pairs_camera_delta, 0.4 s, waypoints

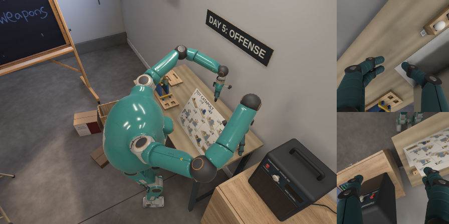R 307 122 924, 0 66 75, -9 -75 66, 126, tips 0 -75 146, 12 74 147, -12 74 147. L 349 -106 1466, 0 67 75, -30 71 -64, 36, tips 0 27 145, 12 -26 146, -12 -26 146. Base. Camera 1204, -1 -66 -75

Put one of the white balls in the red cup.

R: position x=+0 y=+0 z=+0 index index_x=+0 index_y=+0 index_z=+0 middle middle_x=+0 middle_y=+0 middle_z=+0 | L: position x=+39 y=+139 z=-75 grip=+1 thumb thumb_x=+0 thumb_y=+1 thumb_z=+0 index index_x=+0 index_y=+0 index_z=+0 middle middle_x=+0 middle_y=+0 middle_z=+0
